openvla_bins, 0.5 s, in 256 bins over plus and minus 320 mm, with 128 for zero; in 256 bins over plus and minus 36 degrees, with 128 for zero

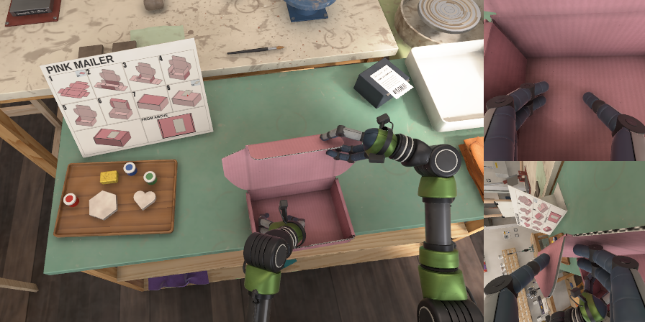R 216 -43 847, -81 -4 58, 49 49 72, 34, tips 0 -28 144, 12 20 143, -12 25 145. L 101 165 968, -9 -12 99, 100 -5 9, 50, tips 0 35 146, 12 -30 147, -12 -34 147. Base. Camera 1828, -3 -44 -90

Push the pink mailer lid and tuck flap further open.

128 127 136 154 145 125 62 128 134 127 128 121 127 128 122 127 128 128 128 128 128 128 116 128 127 128 128 128 128 128 129 128 128 128 128
